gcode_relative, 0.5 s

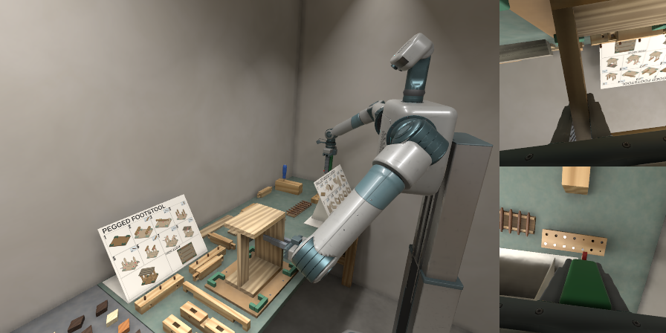R 309 -831 200, 1 0 -100, -35 -94 0, 42. L 534 26 150, 94 -35 1, 35 94 0, 18. Base. Camera 305 1106 823, 27 -91 -31, -96 -28 1

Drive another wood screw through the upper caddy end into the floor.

T1 G91 G1 X0.3 Y-0.3 Z-26.5 A0.0 B0.0 C0.0 S31.5
T2 G91 G1 X0.0 Y0.0 Z0.0 A0.0 B0.0 C0.0 S0.0
